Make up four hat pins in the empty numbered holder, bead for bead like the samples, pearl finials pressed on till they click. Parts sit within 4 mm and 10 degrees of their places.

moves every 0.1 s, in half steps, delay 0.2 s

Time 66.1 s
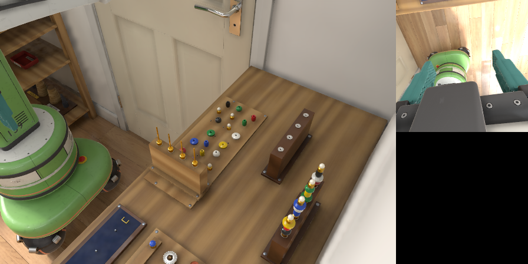C549 R413601333500600500445500416094e469553392

hold
B502500500
B508502500
B516504500
B523505500
B528505500
B531506500
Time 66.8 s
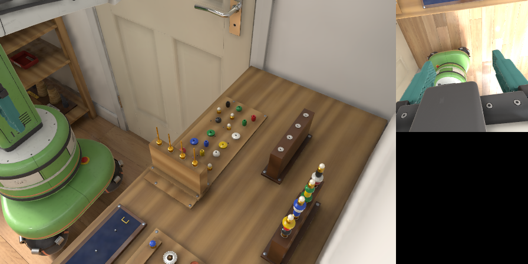C549 R419601331500600500445500416094e475553390

B531506500
B529506500
B525505500
B519504500
B511502500
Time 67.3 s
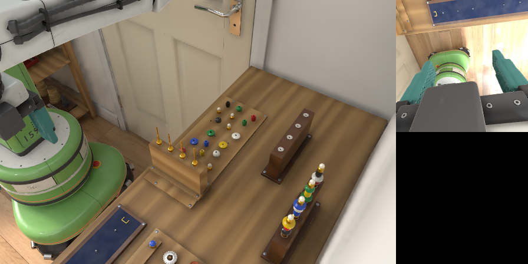C549 R434601325500600500445500416094e490553384

hold
hold
hold
hold
hold
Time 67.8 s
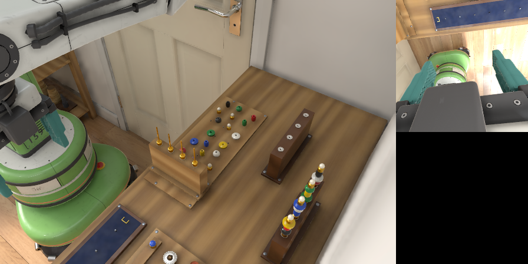C549 R436601324500600500445500416094e493553383

R520500513500500500460
R546500526500502500460
R572500542500502500460
R588502552500502500500
R599504558500502500500e527502607
R599508558500504500460e520500605
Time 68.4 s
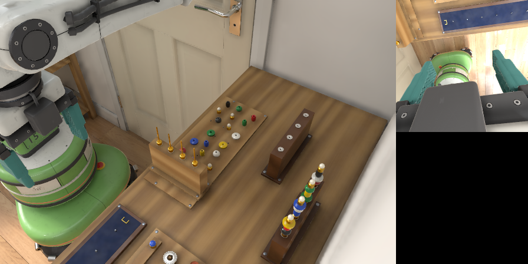C549 R445601328500600500445500417094e496554392

R599512558501504499460e514498603
R597518557501502499460e507506599
R596526556500502500460e499512592
R591538554e493518584
R587552550500502500500e490522573
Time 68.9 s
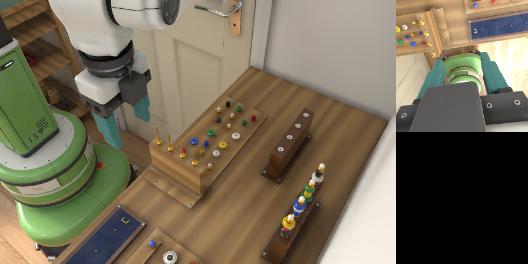C549 R471604344500600500442500418054e501555420

R574560544500504500500
R552558532
R532548519
R514526508
hold
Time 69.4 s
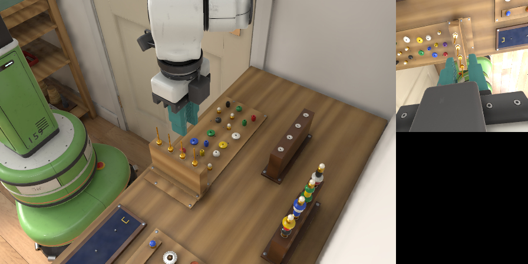C549 R492618356499600500440499420023e499561438

hold
hold
R499500499
hold
hold
R499498499
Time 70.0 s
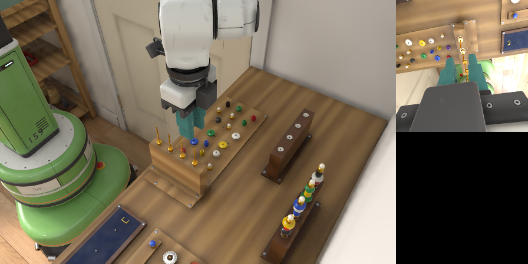C549 R494621357500600500440500420023e498563440

hold
hold
hold
R500520503
R502544504
R502566504
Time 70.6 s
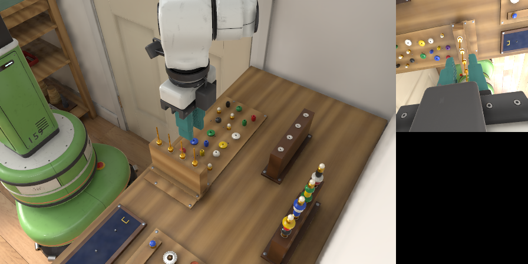C549 R494621357500600500440500420023e498564439

R502578504e490534502
R500582503
R500580500
R499566499
R499546499
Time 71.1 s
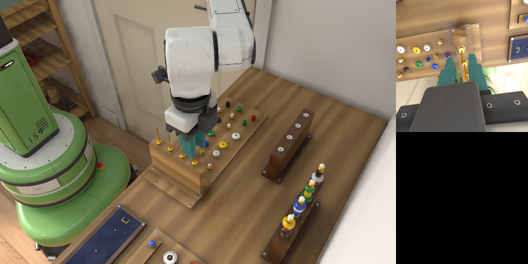C549 R494638358500600500440500420023e496572440

R500524500
hold
hold
hold
hold
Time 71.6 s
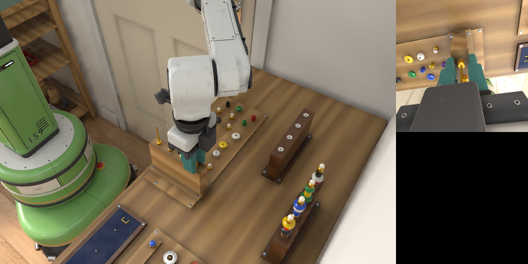C549 R494649358500600500440500420023e493578439

hold
R501496501
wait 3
R500500500501500499477
hold
hold
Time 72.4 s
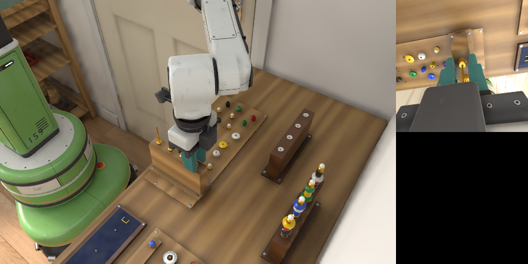C549 R494649358500600500440500420023e494577439

hold
hold
hold
hold
hold
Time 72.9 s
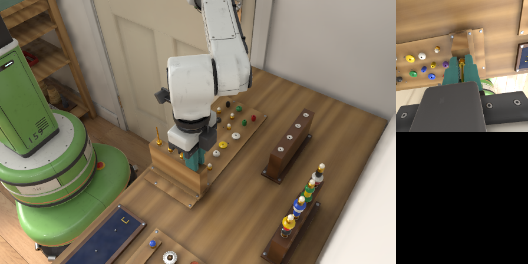C549 R494649358500600500440500420011e494577439

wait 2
R499476501
R499450501e510472504
R500422500e514456505
R500404500e516448504
R500392500e516444504
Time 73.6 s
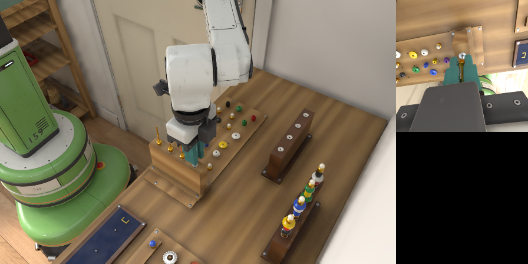C549 R494639358500600500440500420010e495572440

R503392503e514442502
R523406513e509446514
R551424528
R575448539
R590470547
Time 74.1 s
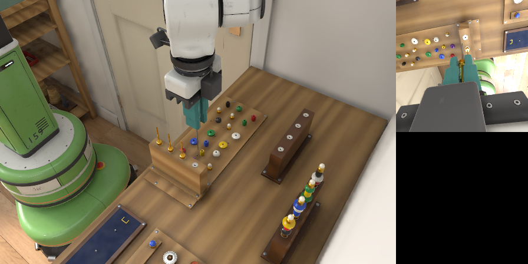C549 R499614361500600500440500420010e498558443

R594488551e492486536
R596498553e491490533
R596506553e493494526
R597512551e494500519
R596516553e496502510
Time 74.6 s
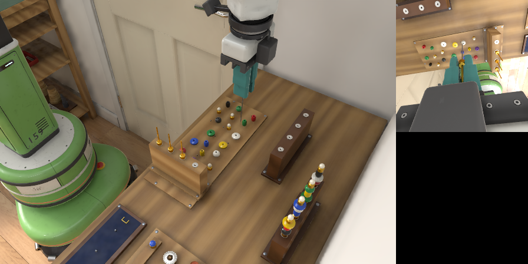C549 R521610373500600500440500420010e497555450

R593522550e499504501
R591528549e502506491
R590534547e502506489
R585542546499502499500
R578548542
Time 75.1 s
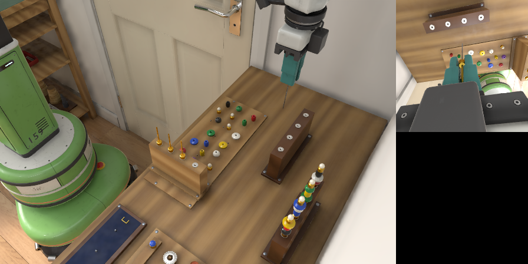C549 R546616386499600500440500420010e496555452

R558546529
R535538516501500499500
R516522506
hold
hold
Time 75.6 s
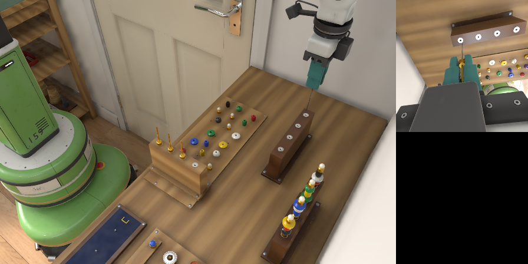C549 R562627395500600500440500420010e497560446

hold
R500506500
R499514501
R499518501
R500520500
R500530500
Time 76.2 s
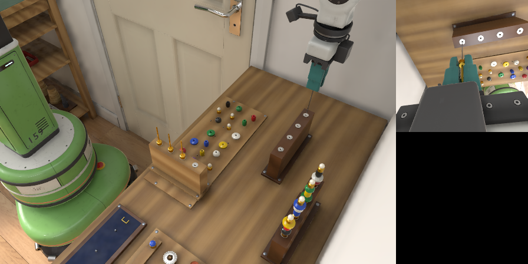C549 R562629395500600500440500420010e497561445

R499546499
R499564499e497526486
R499574499
R500564500
R500548500
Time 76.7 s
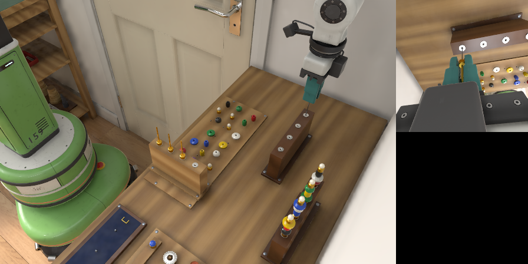C549 R562641395500600500440500420010e496568442

R499524499
hold
hold
R500498500500500500512
hold
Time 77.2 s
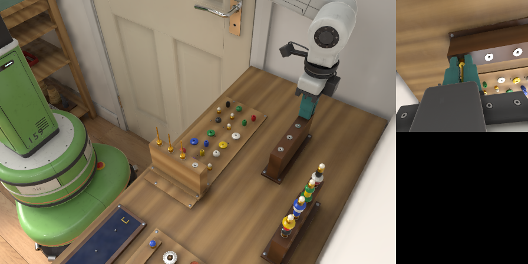C549 R562650395500600500440500420010e496572440

hold
hold
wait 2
R500496500
R500476500
R500448500
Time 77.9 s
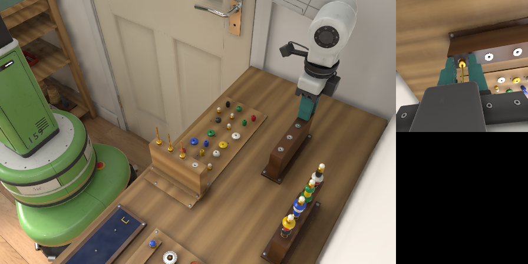C549 R562650395500600500440500420022e496572440

R497418500
R490400496e505448530
R467400486e500450538
R440414474e495458544
R419434466
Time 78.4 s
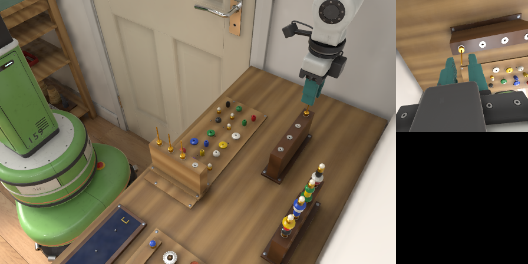C549 R561634394500600500440500420022e497564445

R407450463
R398466457
R395476455e494494519
R395486455e496498510
R393494453e500506497
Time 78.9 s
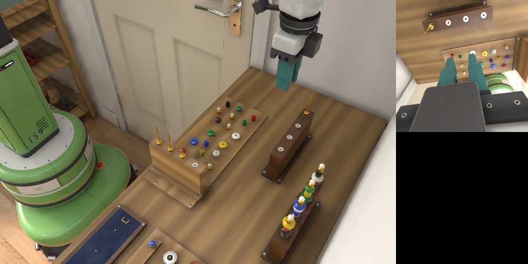C549 R538617384501600500440501420022e494557455

R393504453e501512493
R393512453e504516484
R395520455e505520477
R396528456
R402542459
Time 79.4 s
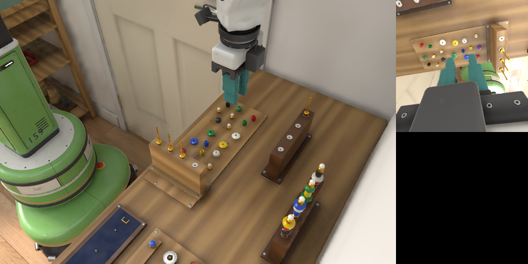C549 R513617374501600500440501420022e495559454

R415552462
R438550473
R463542485
R481526494
R494508497
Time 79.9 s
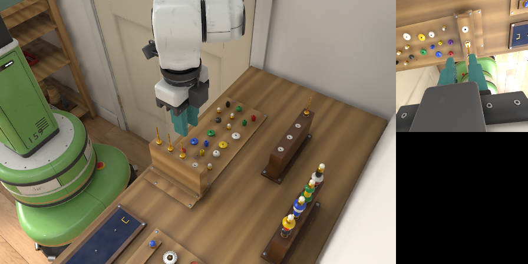C549 R489629363500600500440500420022e495569445

hold
hold
R500518500
R500540500e496514502
R500562500
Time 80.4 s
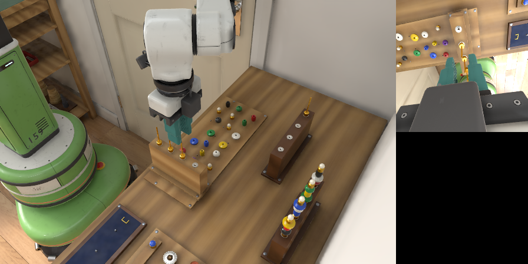C549 R487631363500600500440500420022e495571445

R501570501
R500562500
R500544500
R500522500
hold
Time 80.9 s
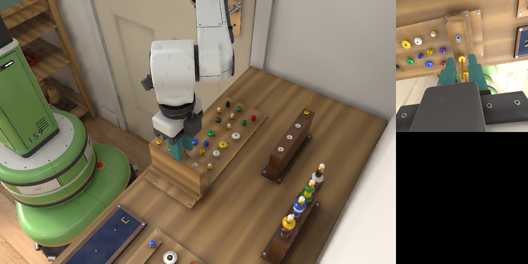C549 R487646363500600500440500420022e492577444

hold
hold
R500498500500500500478
hold
hold
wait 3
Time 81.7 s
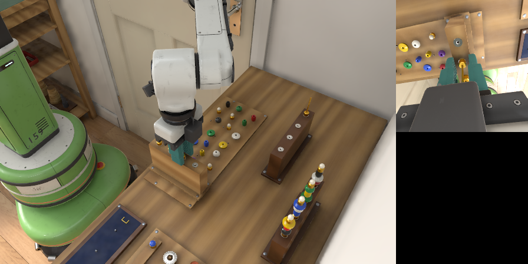C549 R487649363500600500440500420019e492579444

hold
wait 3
R499474501
R499446501e510472504
R500416500e517454502
R499396499e520442502
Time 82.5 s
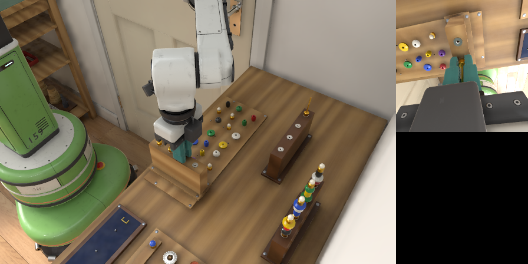C549 R487645363500600500440500420010e493576445

R500386500e518440501
R509388502e516440501
R537406513
R569430523
R595458533
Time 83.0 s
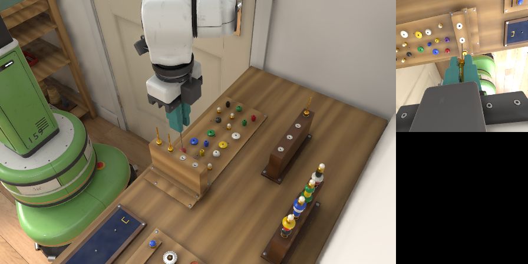C549 R488621363500600500440500420010e497564445

R605480537
R609496538e494484527
R609506535e496488516
R610512537e498496509
R608520537e500500500
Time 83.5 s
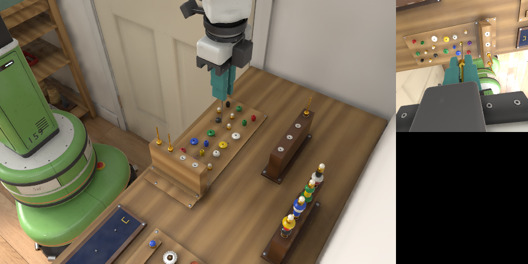C549 R515610372499600500440500420010e496556452

R606528535
R605536534
R599546531
R589554530
R565554521
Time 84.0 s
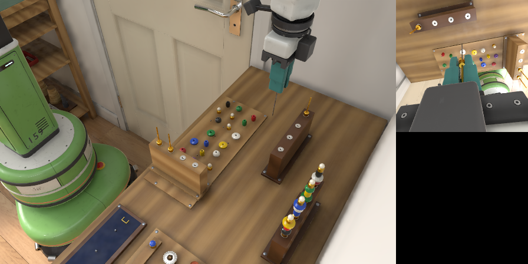C549 R543617382499600500440500420010e497558449

R540544513
R520526505
hold
hold
hold
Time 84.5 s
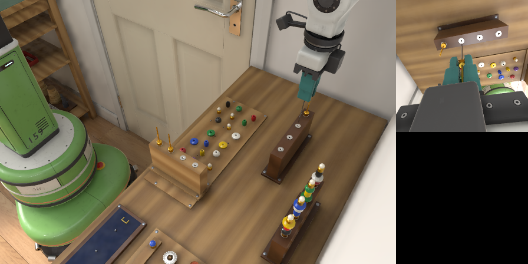C549 R556628386500600500440500420010e497562444

R500506500
R500514500e499498501
R499518499e499504499
R500518500500498500500e497510497
R500532500e496518496
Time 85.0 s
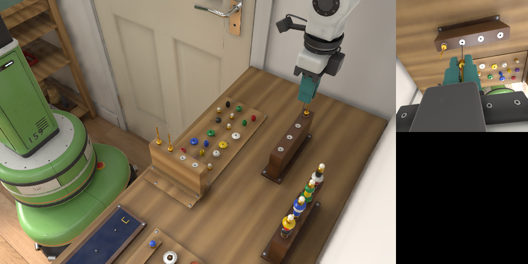C549 R556629386500600500440500420010e497562444

R500548500e494524495
R497564500e495534487
R500572500e492536485
R500566500e492534485
R499548499e495520490
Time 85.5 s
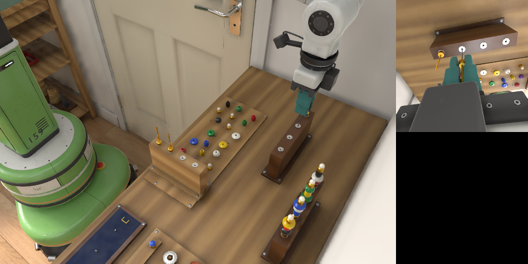C549 R556640386500600500440500420010e496568442

R500522500e497512494
R500506500e499504499
hold
hold
R500500500500500500512
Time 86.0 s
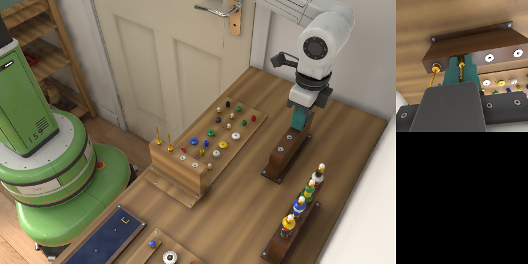C549 R556650386500600500440500420010e495573439

hold
hold
hold
hold
hold
R499496501
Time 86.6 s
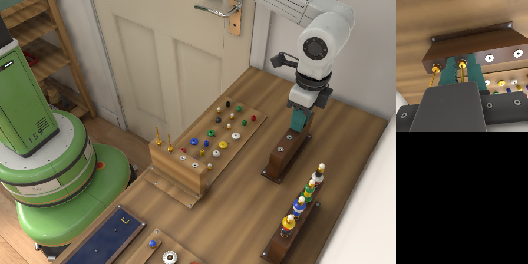C549 R556650386500600500440500420022e495573439

R499476501
R500450500
R499422499
R491402498
R469400493e503450535
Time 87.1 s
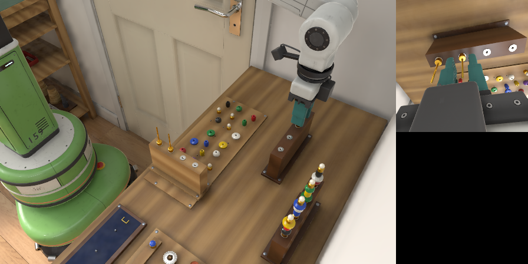C549 R556644386500600500440500420022e496570440

R444412487e497458541
R421432482e493470543
R407448477e492480539
R397462476e490488534
R393474475499500501500e491498524
